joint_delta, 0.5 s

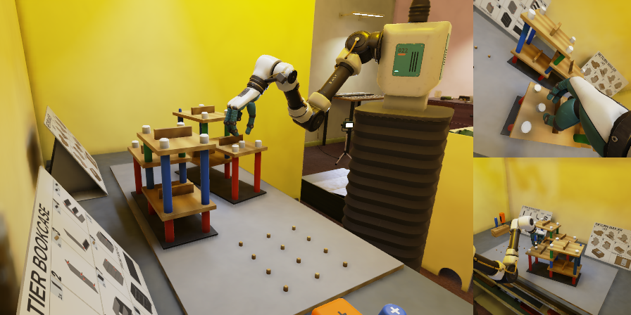R joints 28 21 102 6 -96 25, 527 -385 230, 0 0 -100, 89 -45 0, 30, tips 14 24 124, 24 69 126, 6 69 125, -10 40 66, -22 39 59. Torso joints 447. Base. Camera 1352 179 450, -78 -55 -30, -58 82 1

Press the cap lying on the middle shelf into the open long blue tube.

R498489496492512492501t500500500i500500500m500500500l500500500 B500500500
